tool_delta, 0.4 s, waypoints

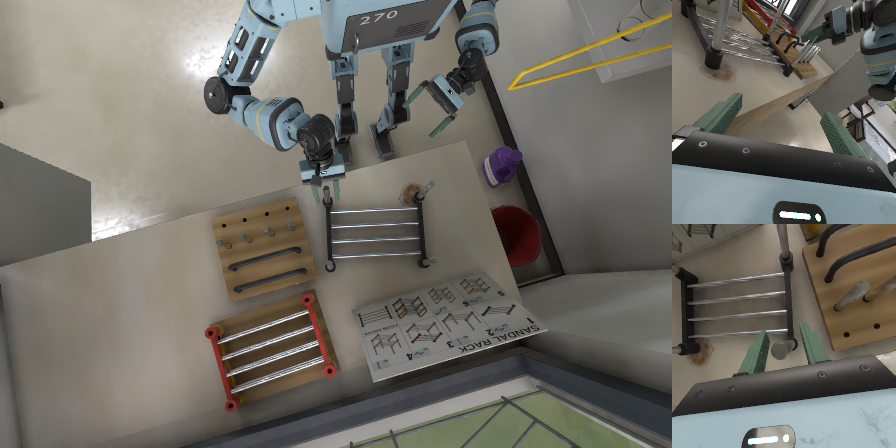R -30 1041 247, 10 84 -54, -98 1 -18, 44. L 242 1077 489, -70 24 -67, -71 -37 60, 110. Base. Camera 1190, -1 99 16, 100 1 0

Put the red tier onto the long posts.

R510499476499500501500 L499500501500500500500 B500500500
